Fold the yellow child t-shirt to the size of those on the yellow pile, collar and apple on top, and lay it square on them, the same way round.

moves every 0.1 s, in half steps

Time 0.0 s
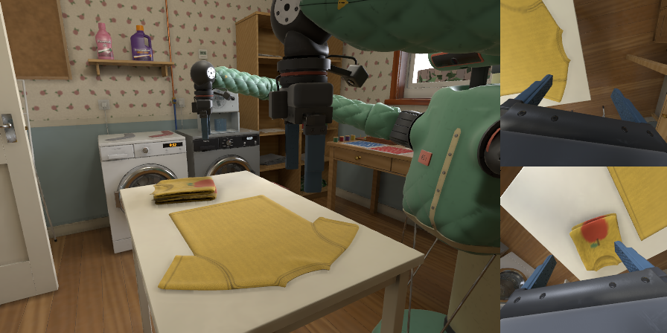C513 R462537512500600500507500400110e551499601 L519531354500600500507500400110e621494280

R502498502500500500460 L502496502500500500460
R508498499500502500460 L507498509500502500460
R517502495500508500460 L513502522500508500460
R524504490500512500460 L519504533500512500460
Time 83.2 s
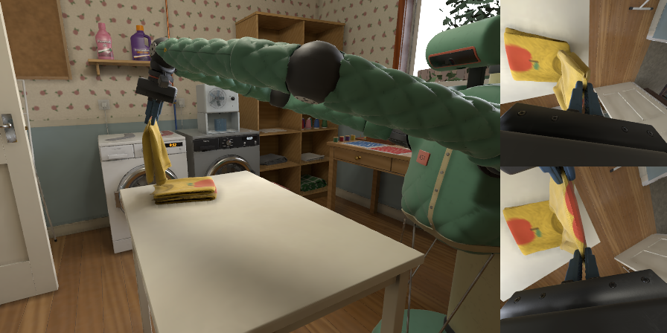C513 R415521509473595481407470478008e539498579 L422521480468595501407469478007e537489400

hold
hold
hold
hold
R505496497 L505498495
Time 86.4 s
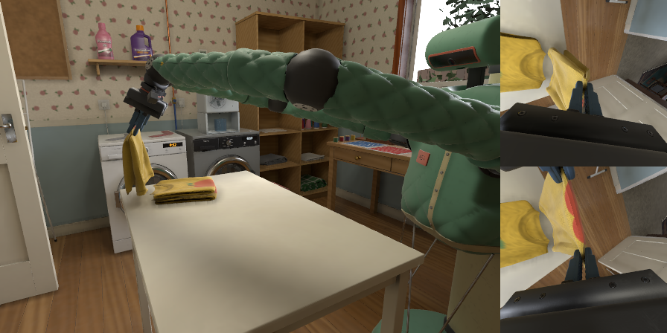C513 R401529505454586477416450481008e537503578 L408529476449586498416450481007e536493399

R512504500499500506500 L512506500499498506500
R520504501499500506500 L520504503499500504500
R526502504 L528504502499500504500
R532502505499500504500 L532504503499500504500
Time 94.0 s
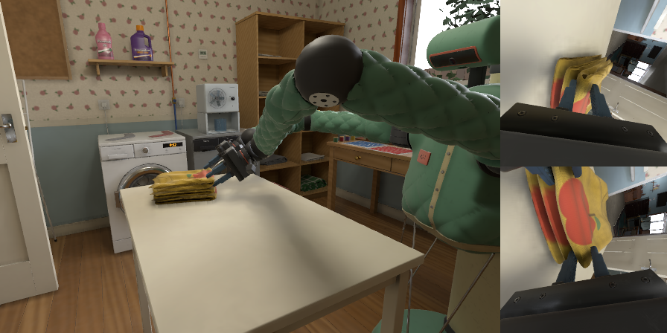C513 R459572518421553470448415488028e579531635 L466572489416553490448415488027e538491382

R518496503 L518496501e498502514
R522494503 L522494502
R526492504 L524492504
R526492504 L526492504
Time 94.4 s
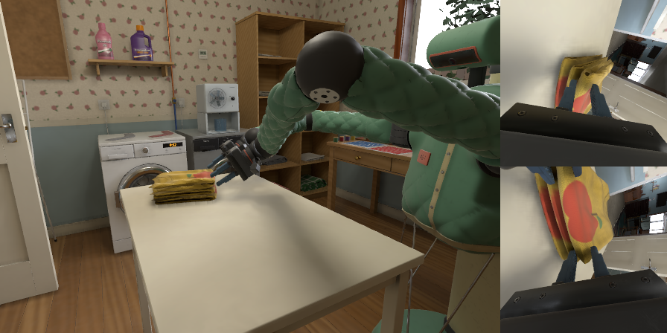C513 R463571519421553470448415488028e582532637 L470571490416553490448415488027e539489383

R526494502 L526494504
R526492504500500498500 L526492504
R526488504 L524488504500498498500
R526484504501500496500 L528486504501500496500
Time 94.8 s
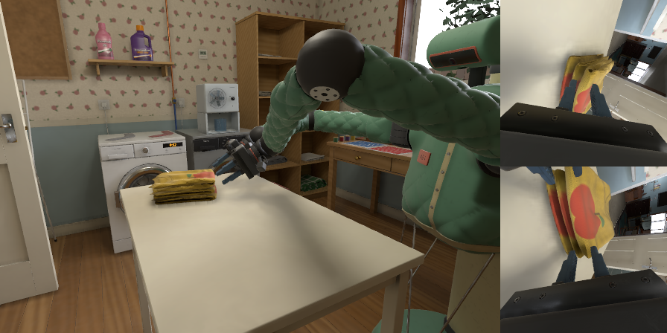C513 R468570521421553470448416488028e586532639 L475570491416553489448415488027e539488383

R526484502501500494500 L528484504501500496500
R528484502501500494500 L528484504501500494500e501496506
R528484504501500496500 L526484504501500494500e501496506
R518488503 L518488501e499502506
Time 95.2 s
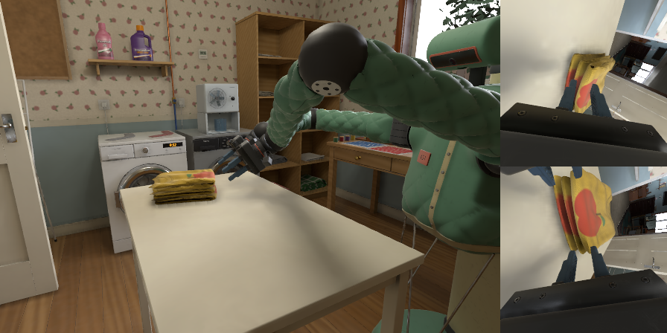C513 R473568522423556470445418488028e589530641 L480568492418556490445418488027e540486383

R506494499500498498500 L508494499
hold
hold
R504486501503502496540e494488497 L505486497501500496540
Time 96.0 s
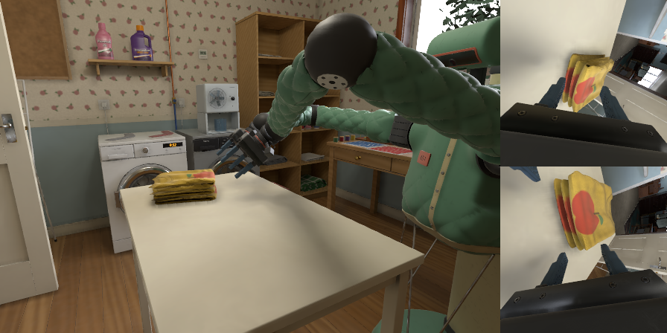C513 R475562523428564472438423486071e589525640 L482561491423563490438423486073e542483379

R506450511507502481540 L512452488503500480537e507488479
R509446509507502479500 L512448486505500479500e509484479
R511444510507502479500 L514444486506500477500e508490477
R511442510508502477500 L515442484504498476500
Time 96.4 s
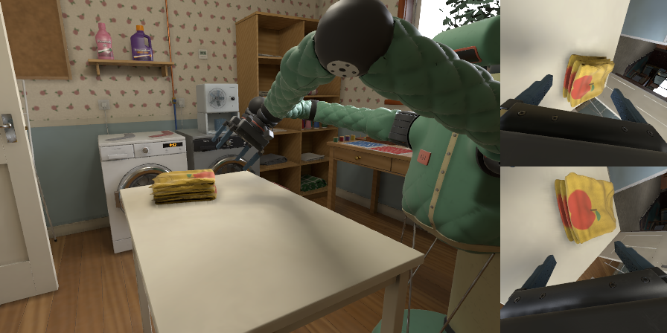C513 R476552526438575476427434483110e587518638 L485551489434575493427434484110e545479372

R509440509508502475500 L517442484504498474500
R508442511508502477500 L515444484504500476500
R510442512508502477500 L513442484506500477500
R511444510507502479500 L516446486505498479500
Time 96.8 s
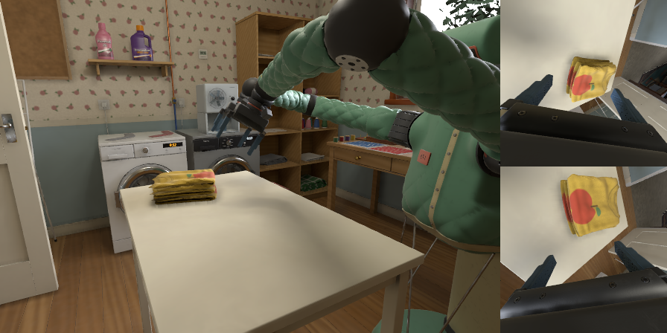C513 R478540528452585481416448481110e583512635 L487540486448585495416448481110e548477367

R511448508507502479500 L514448486503498478500e503498494
R509454508507502483500 L512454488503500482500e502498498
R507458507506500485500 L510456487503500484500e500502500
R505464505506500487500 L512466490502500486500e498506502
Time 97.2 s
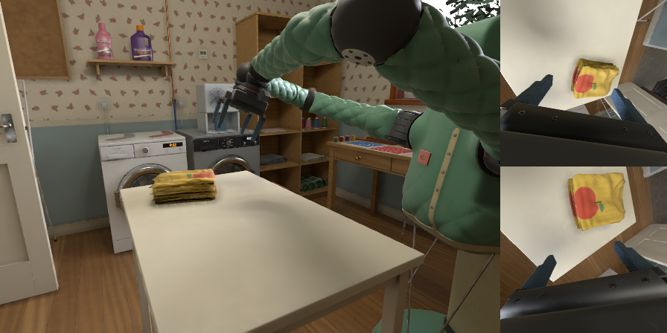C513 R479530530463592486410461479110e580506631 L490530483461592497410461480110e550475364

R506472503504502490500e484482483 L509474493502500488500
R504484503503502494500 L507484495
R504490501500500498500
hold
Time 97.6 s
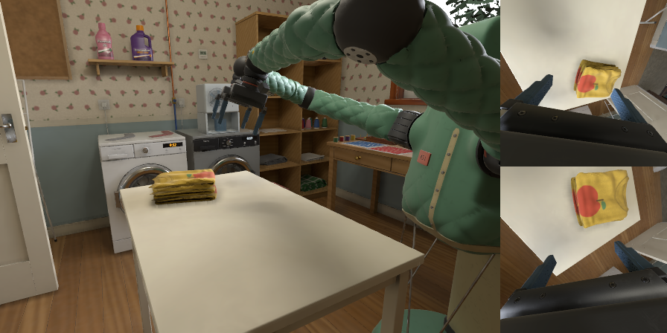C513 R480527531468594488408466479110e579503630 L491527482466594498408466479110e550475364

hold
hold
hold
hold
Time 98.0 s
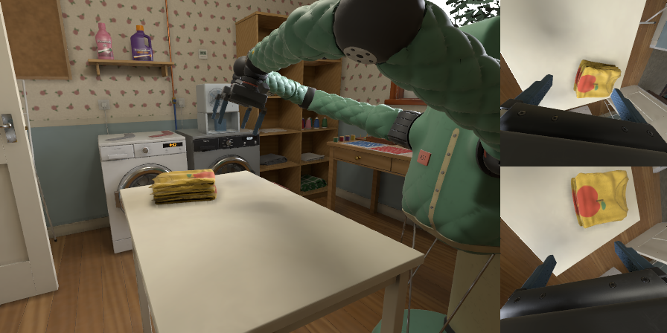C513 R480527531468594487408466479110e579503630 L491527482466594498408466479110e550475364

hold
hold
hold
hold
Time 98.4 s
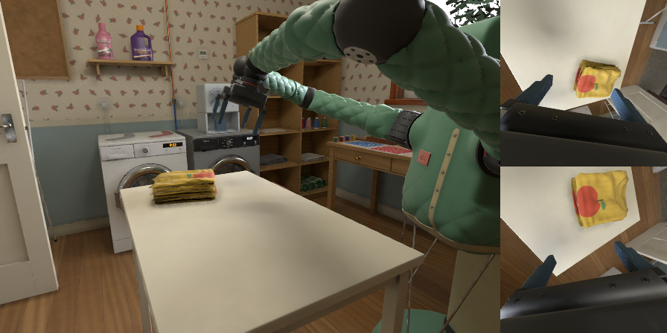C513 R480527531468594487408466479110e579503630 L491527482466594498408466479110e550475364

done
